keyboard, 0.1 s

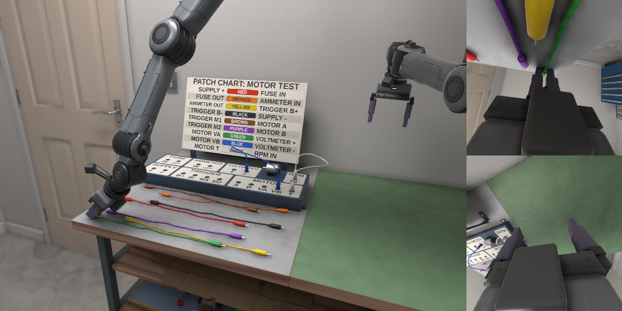R 510 232 979, -2 100 2, 86 2 -51, 94. L -410 474 789, -66 72 23, -33 0 -94, 12. Base. Camera 1353, 0 34 94, 100 -1 0

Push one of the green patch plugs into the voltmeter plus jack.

L> x11
